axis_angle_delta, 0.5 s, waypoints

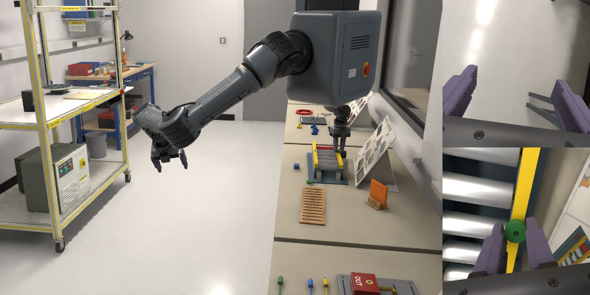R 297 -752 943, 0 0 -100, -62 -78 0, 27. L 529 213 1070, 19 -50 -85, -80 -58 16, 94. Base. Camera -636 1269 1657, 62 -72 -31, -76 -65 0

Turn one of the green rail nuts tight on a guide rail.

right position: -0.1 0.0 0.0; rotation: 0.00 0.01 -1.00 3.9; gripper: 4.2
left position: 0.0 0.0 0.0
base: 0.0 0.0 0.0
